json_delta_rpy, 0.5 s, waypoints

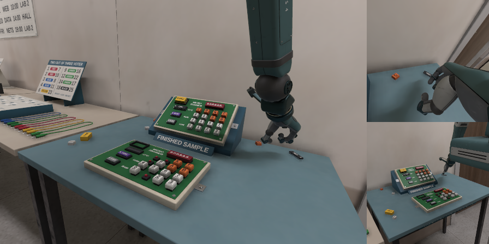R 680 -224 54, 26 25 -93, 66 -75 -2, 16, tips 17 25 107, 17 69 108, 6 43 74. Base. Camera 63 -249 272, 82 50 -29, 53 -85 5

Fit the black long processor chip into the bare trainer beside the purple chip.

{"arm": {"position": {"x": 66.4, "y": -71.5, "z": -23.3}, "rotation": {"roll": 0.9, "pitch": -3.1, "yaw": -5.4}, "thumb": {"thumb_x": -0.3, "thumb_y": -0.1, "thumb_z": 0.3}, "index": {"index_x": -0.1, "index_y": 0.4, "index_z": 0.0}, "middle": {"middle_x": 0.0, "middle_y": 0.0, "middle_z": 0.1}}}
